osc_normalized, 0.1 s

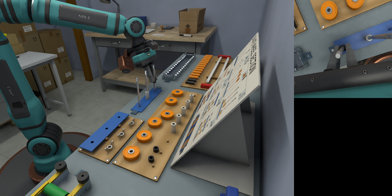R 542 286 61, 37 -7 -93, -17 -98 0, 15. Camera 869 -404 397, -41 77 -49, 90 43 -6

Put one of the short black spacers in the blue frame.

[0.000, 0.001, -0.051, 0.000, 0.000, 0.000, 0.87]
